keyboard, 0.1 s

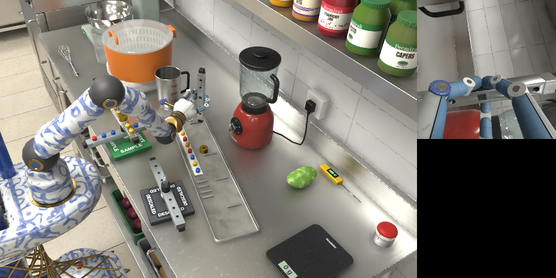R -22 938 1350, 44 -5 90, 56 -77 -31, 20, tips 0 -16 144, 7 -4 145, -27 14 146. Base. Camera 1107, 1 65 76, 100 -2 0

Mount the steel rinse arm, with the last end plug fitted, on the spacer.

> a1 r10 s5 k1 q1 j1 x15
